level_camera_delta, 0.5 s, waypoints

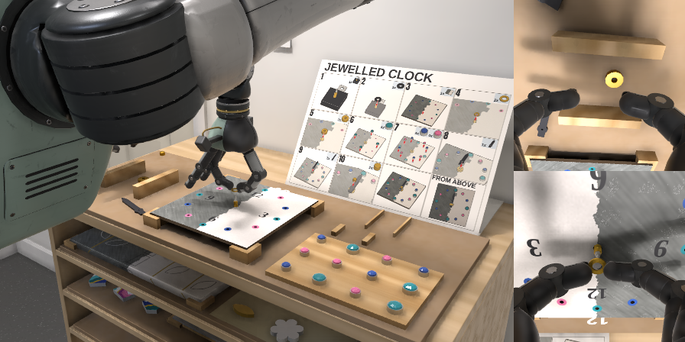R -46 395 912, -1 100 0, -85 -1 52, 9, tips 0 -15 129, 23 91 139, 0 11 131, -23 91 139. L -296 372 1094, 0 100 1, 59 0 81, 32, tips 0 26 129, 23 -100 131, 0 -24 131, -23 -102 130. Base. Camera 465, 0 36 93, 100 1 0

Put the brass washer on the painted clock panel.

R501520500503500503491t500504498i500500500m500495498r500500500 L500500500500499499499t500500500i500497497m500500500r500498499 B500500500
